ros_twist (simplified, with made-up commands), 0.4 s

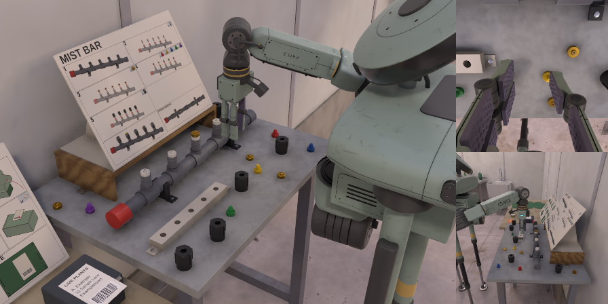R 600 -182 136, 1 0 -100, 0 -100 0, 38. Base. Camera -32 819 798, 46 -71 -53, -84 -55 0

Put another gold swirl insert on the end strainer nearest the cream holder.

twist: {linear: {x: -0.197, y: -0.083, z: -0.103}, angular: {x: 0.00, y: 0.00, z: 0.00}}
gripper: {position: 0.038}
cmd_vel: {linear: {x: 0.000, y: 0.000}, angular: {z: 0.000}}
